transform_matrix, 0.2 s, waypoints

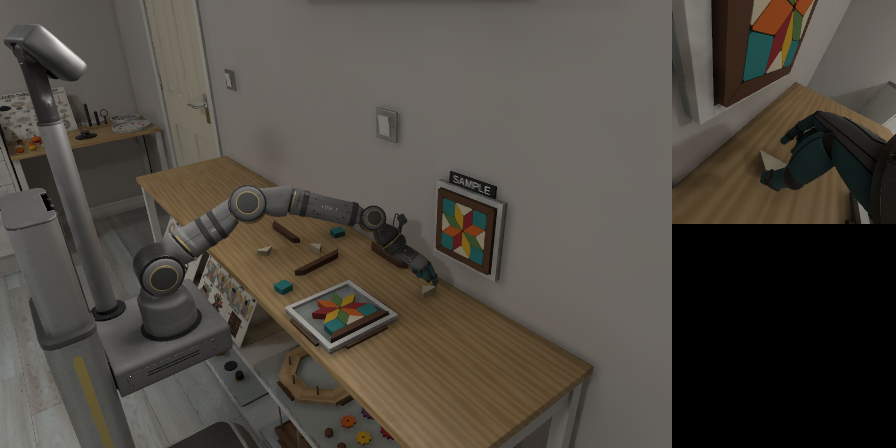R 646 -308 47, 41 -2 -91, 2 -100 3, 29, tips 13 11 104, 13 68 106, 5 36 63. Base. Camera -152 -1101 764, 50 75 -44, 82 -57 -5
matrix: 0.913 0.025 0.408 0.646 0.036 -0.999 -0.020 -0.308 0.407 0.033 -0.913 0.047; gripper: 0.029; thumb: 0.013 0.011 0.104; index: 0.013 0.068 0.106; middle: 0.005 0.036 0.063
base: 0.000 0.000 0.000

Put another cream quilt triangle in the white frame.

matrix: 0.913 0.024 0.408 0.647 0.036 -0.999 -0.020 -0.308 0.407 0.033 -0.913 0.034; gripper: 0.021; thumb: 0.013 0.017 0.104; index: 0.013 0.063 0.106
